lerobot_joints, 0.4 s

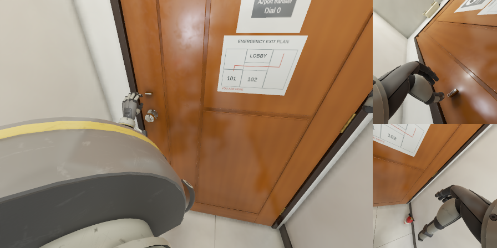R joints 132 13 -83 101 -91 97 -93, 475 75 1311, 0 0 -100, 100 0 0, 81, tips 13 -10 103, 18 89 104, 3 90 105, -11 90 102, -24 88 86. L joints 41 11 97 104 89 -60 -91, 310 690 1128, 71 71 0, 0 0 -100, 28, tips 12 -19 104, 18 -59 105, 3 -60 106, -10 -60 102, -23 -62 92. Torso joints 264. Camera 144 74 1386, 47 69 -54, 83 -56 0
{"right_j1.pos": 132.5, "right_j2.pos": 13.0, "right_j3.pos": -82.5, "right_j4.pos": 100.5, "right_j5.pos": -91.5, "right_j6.pos": 97.2, "right_j7.pos": -92.7, "right_grip.pos": 100, "right_thumb_x.pos": 12.5, "right_thumb_y.pos": -10.3, "right_thumb_z.pos": 103.3, "right_index_x.pos": 17.8, "right_index_y.pos": 89.0, "right_index_z.pos": 104.3, "right_middle_x.pos": 3.3, "right_middle_y.pos": 89.6, "right_middle_z.pos": 105.3, "right_ring_x.pos": -10.6, "right_ring_y.pos": 89.9, "right_ring_z.pos": 102.2, "right_little_x.pos": -23.7, "right_little_y.pos": 87.8, "right_little_z.pos": 85.8, "left_j1.pos": 40.8, "left_j2.pos": 10.6, "left_j3.pos": 97.2, "left_j4.pos": 103.9, "left_j5.pos": 88.7, "left_j6.pos": -60.3, "left_j7.pos": -91.4, "left_grip.pos": 35, "left_thumb_x.pos": 12.3, "left_thumb_y.pos": -18.8, "left_thumb_z.pos": 104.4, "left_index_x.pos": 17.6, "left_index_y.pos": -59.5, "left_index_z.pos": 105.2, "left_middle_x.pos": 3.5, "left_middle_y.pos": -59.5, "left_middle_z.pos": 105.5, "left_ring_x.pos": -10.4, "left_ring_y.pos": -60.5, "left_ring_z.pos": 102.2, "left_little_x.pos": -23.2, "left_little_y.pos": -61.7, "left_little_z.pos": 91.9, "t1.pos": 264.3}

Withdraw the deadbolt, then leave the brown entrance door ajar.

{"right_j1.pos": 132.5, "right_j2.pos": 13.1, "right_j3.pos": -82.5, "right_j4.pos": 100.6, "right_j5.pos": -91.5, "right_j6.pos": 97.2, "right_j7.pos": -92.7, "right_grip.pos": 100, "right_thumb_x.pos": 12.5, "right_thumb_y.pos": -10.3, "right_thumb_z.pos": 103.3, "right_index_x.pos": 17.8, "right_index_y.pos": 89.0, "right_index_z.pos": 104.3, "right_middle_x.pos": 3.3, "right_middle_y.pos": 89.6, "right_middle_z.pos": 105.3, "right_ring_x.pos": -10.6, "right_ring_y.pos": 89.9, "right_ring_z.pos": 102.2, "right_little_x.pos": -23.7, "right_little_y.pos": 87.8, "right_little_z.pos": 85.8, "left_j1.pos": 43.8, "left_j2.pos": 14.3, "left_j3.pos": 93.6, "left_j4.pos": 95.3, "left_j5.pos": 87.9, "left_j6.pos": -57.8, "left_j7.pos": -97.4, "left_grip.pos": 35, "left_thumb_x.pos": 12.4, "left_thumb_y.pos": -18.6, "left_thumb_z.pos": 104.4, "left_index_x.pos": 17.6, "left_index_y.pos": -60.1, "left_index_z.pos": 105.4, "left_middle_x.pos": 3.5, "left_middle_y.pos": -59.6, "left_middle_z.pos": 105.6, "left_ring_x.pos": -10.5, "left_ring_y.pos": -60.9, "left_ring_z.pos": 102.2, "left_little_x.pos": -23.3, "left_little_y.pos": -61.5, "left_little_z.pos": 91.9, "t1.pos": 264.3}
